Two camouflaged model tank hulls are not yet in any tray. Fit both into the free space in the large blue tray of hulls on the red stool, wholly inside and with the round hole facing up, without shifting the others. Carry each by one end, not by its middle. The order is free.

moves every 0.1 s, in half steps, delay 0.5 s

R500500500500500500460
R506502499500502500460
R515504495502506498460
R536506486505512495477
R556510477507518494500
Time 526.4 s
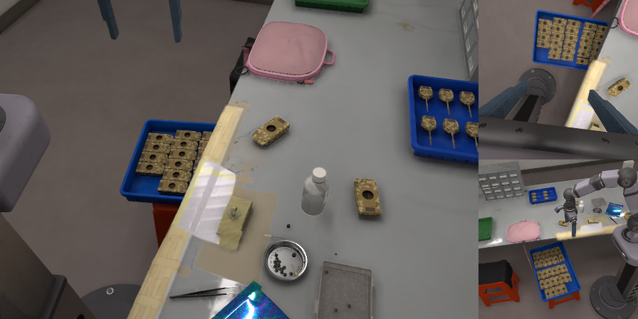C549 R445625442500600500599500489128e402520388

R575516469508526492500
R591520465512532489500
R596520462514532491500
R596518460514532491500
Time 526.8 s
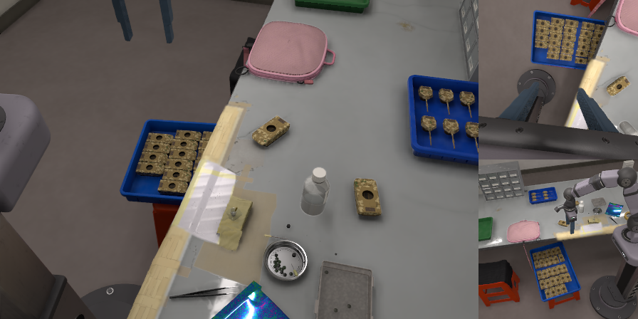C549 R447626441501600501599499486067e402520388

R596520462514532491500
R596522464514532491500
R594524464515532493500
R592528463515532493500
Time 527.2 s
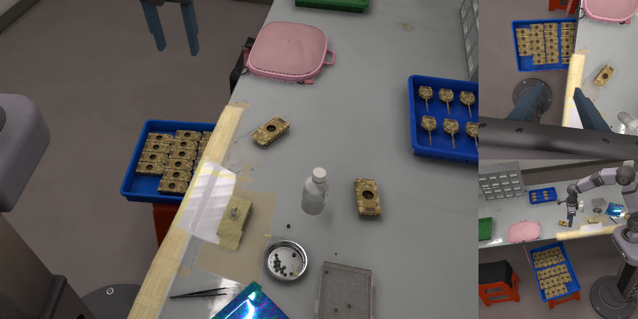C549 R465629434508599508594495465066e407521386

R581528467513526493500
R560526476511520495500
R540520485507514496500
R526516488505508497500
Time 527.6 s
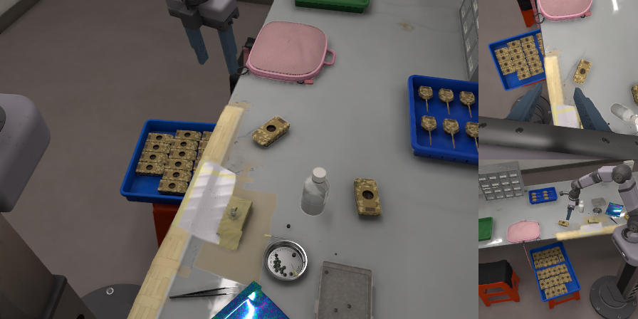C549 R486634426516597516582496443066e416524384

R515510495503504497500
hold
R500500500
hold
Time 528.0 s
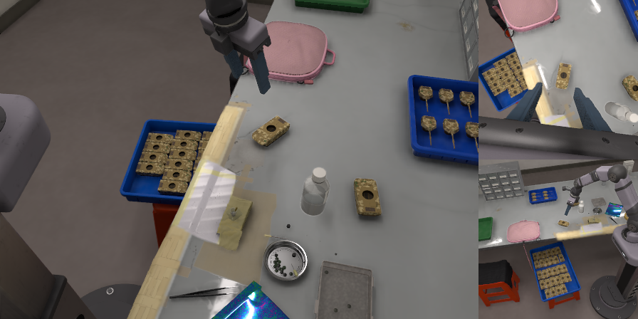C549 R502640420523595522570500429066e426529382

hold
R500504500
R500516500e500516500
R500532500e500534500
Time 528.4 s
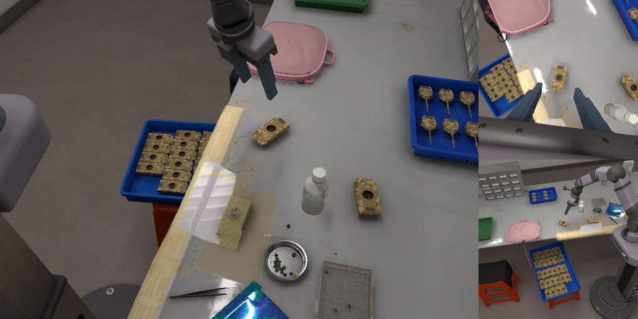C549 R505642419525594523568500427066e428531381

R500544500e500544500
R500552500e504546501
R500550500e504544501
R500542500e502542502
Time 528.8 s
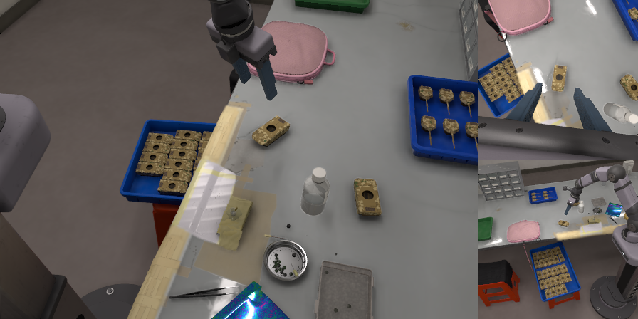C549 R505642419525594523568500427066e428531381

R500540500e500540500
R500538500e500540500
R500540500e500540500
R500538500e500540500
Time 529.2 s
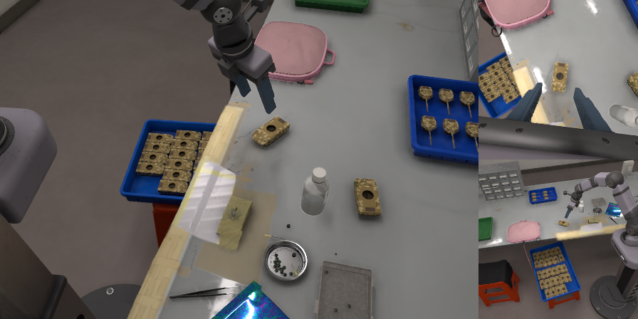C549 R505653419525594523568500427066e429540381

R500534500e498538500
R500524500e494534499
R500512500
hold
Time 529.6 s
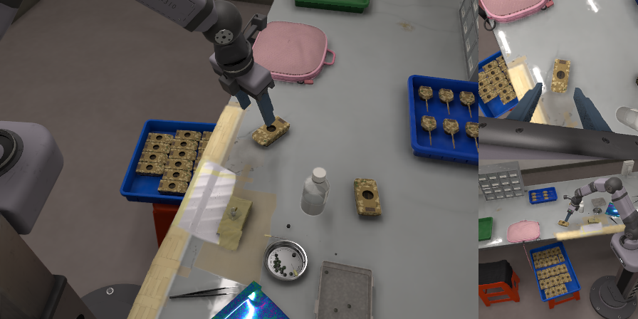C549 R505662419525594523568500427066e429549382

hold
hold
hold
R504508499
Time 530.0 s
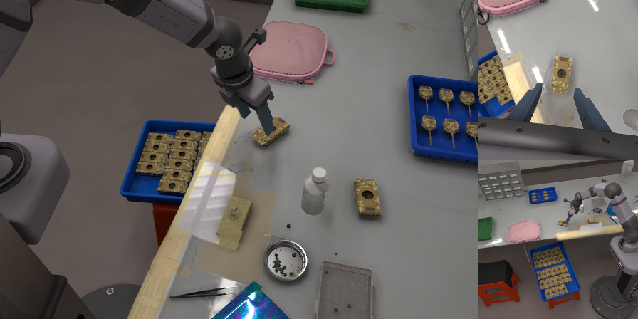C549 R505669419525594523568500427066e428557381

R506518501500502500500
R511530502
R511538502
R508540500
R504536501
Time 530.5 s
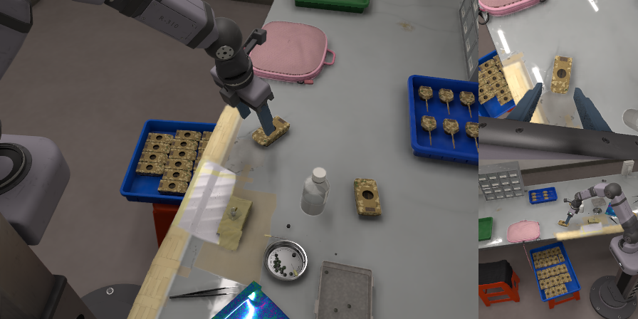C549 R505668419525594523568500427066e428557381

R500528500
R500520500
R500512500
hold
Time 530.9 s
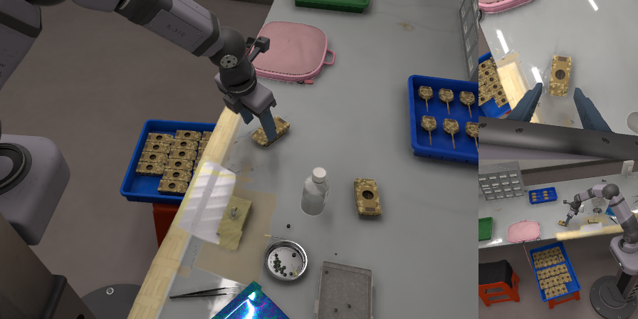C549 R507674420525594523568500426066e432561382

hold
R500500500500500500475
hold
hold
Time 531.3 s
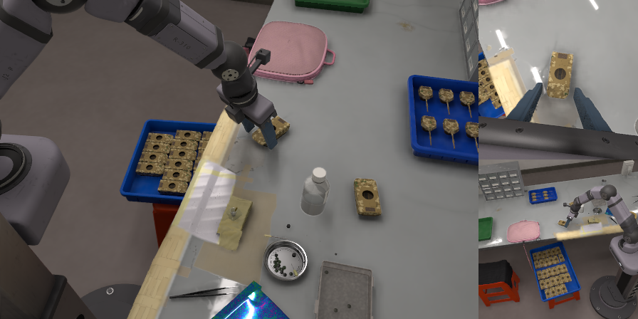C549 R507681420525594523568500426066e435564383

hold
hold
R500500500500500500495
hold
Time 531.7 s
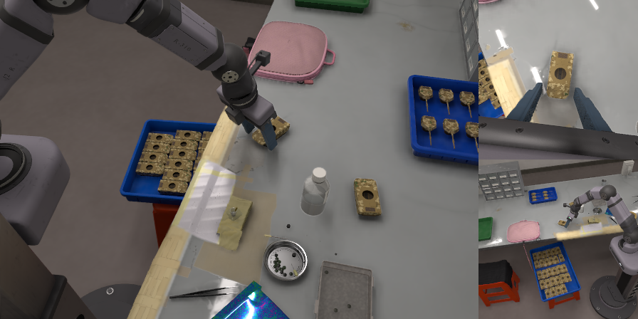C549 R507681420525594523568500426065e435564383

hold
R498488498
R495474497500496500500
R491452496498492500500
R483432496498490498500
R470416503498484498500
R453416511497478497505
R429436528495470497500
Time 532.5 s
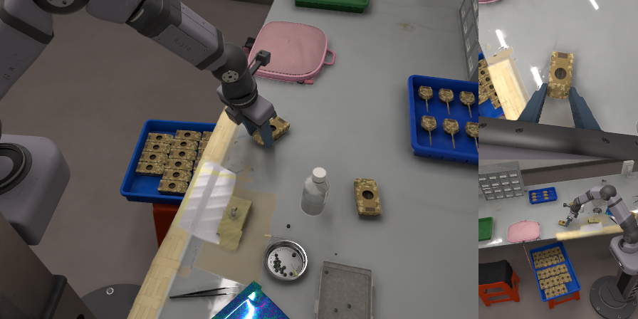C549 R507680420525594523568500426045e434563383

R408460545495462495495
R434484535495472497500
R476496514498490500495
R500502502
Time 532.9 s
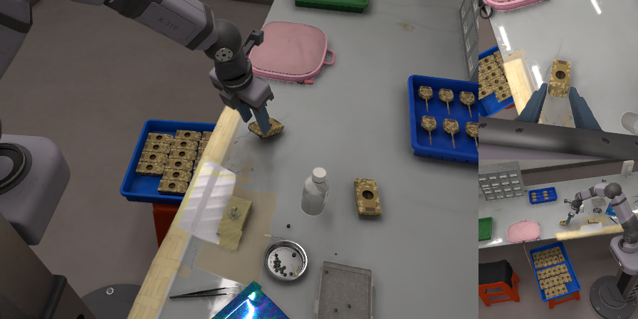C549 R503666419524594524574498432046e426556381

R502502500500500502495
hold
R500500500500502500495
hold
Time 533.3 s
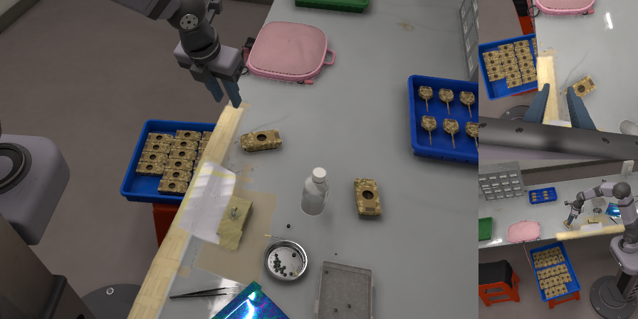C549 R487656426522594526587493451036e413548379

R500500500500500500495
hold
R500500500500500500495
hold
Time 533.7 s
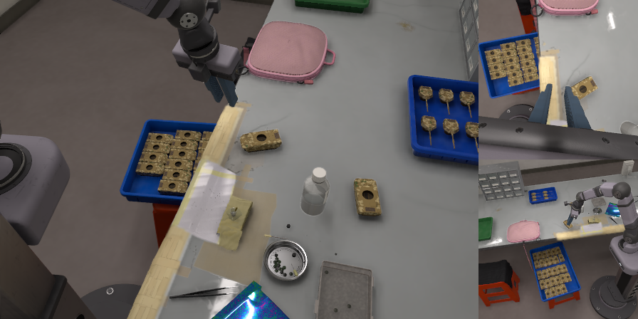C549 R487656426521594526587494452026e413548380

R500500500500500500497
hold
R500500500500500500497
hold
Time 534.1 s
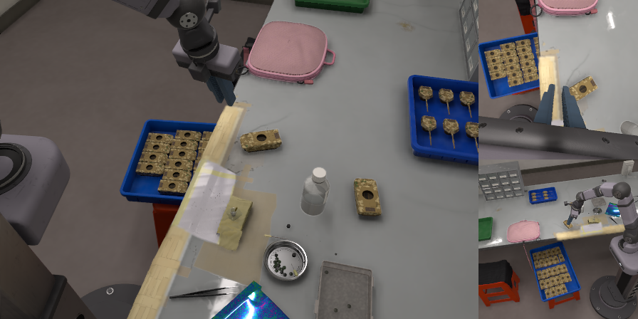C549 R487656426521594525587494451016e413548380

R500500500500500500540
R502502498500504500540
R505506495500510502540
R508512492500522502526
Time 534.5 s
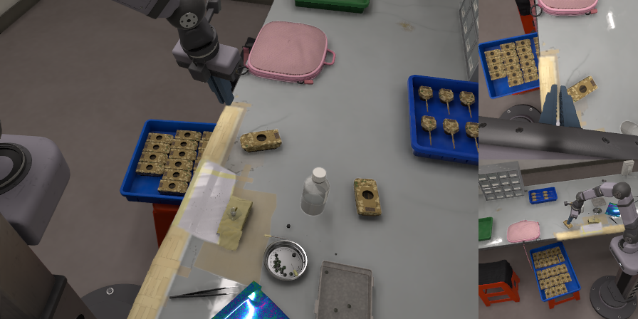C549 R487656426521594525587494451006e413548380

R515518486499536504500
R516524482499544504500
R518526481501546504500
R518524481502548502500
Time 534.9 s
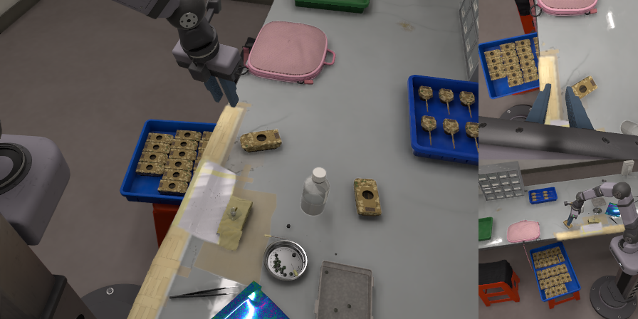C549 R487656426522594525586494450040e413548380

R520524479502550502500
R518524481502548500500
R518524481502546500500
R517526484504544499500
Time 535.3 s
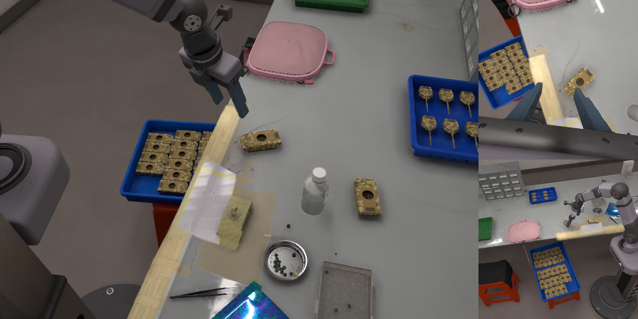C549 R490660423524595519572496431066e416550381

R515528484503538497500
R510526490502524498500
R505520495500512500500
R502510498
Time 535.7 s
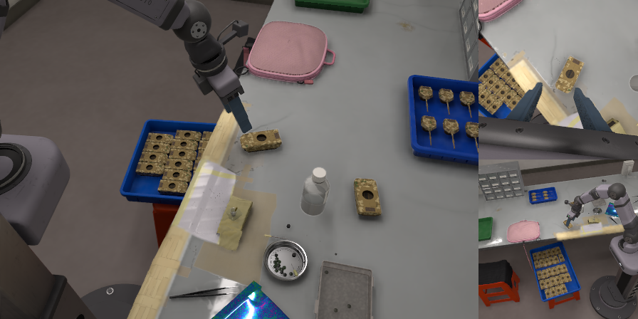C549 R494666419529595511542498409066e419552383

R500504500
hold
hold
R500502500
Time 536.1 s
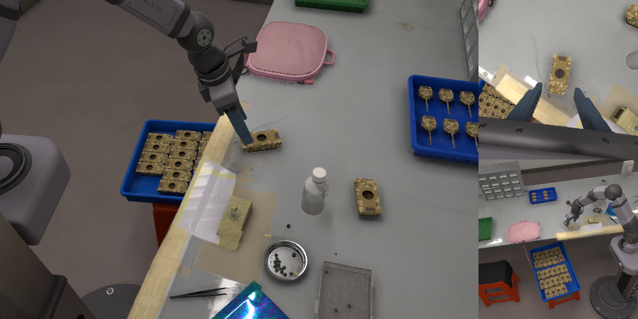C549 R497672416532595505517500401066e422555385

R502506502
R505514503500498500500
R505524503
R502530502
R500528500
